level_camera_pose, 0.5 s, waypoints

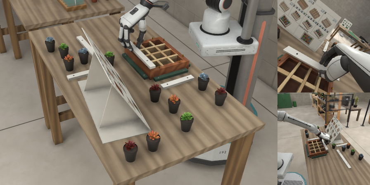R -14 822 1472, 2 100 -6, -89 -1 -46, 22, tips 21 41 177, 34 85 179, 9 85 178, -14 61 80, -31 59 72. Base. Camera 914, 1 60 80, 100 -1 0
R497705618502600494411499454022t500500500i500500500m500500500r500500500l500500500 B500500500

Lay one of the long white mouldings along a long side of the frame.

R497708618503600492411499454008t502519495i498488496m499492497r500500499l501500501
